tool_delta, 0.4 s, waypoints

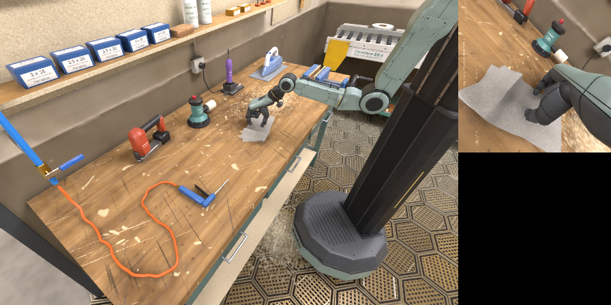R 121 674 962, -1 100 0, -94 -1 33, 25, tips 20 26 148, 20 88 150, 8 52 87, -13 48 78. Camera 1593, -2 67 74, 100 3 0

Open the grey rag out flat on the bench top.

R500492503501500500484t501510498i502488498m500500493r500500495
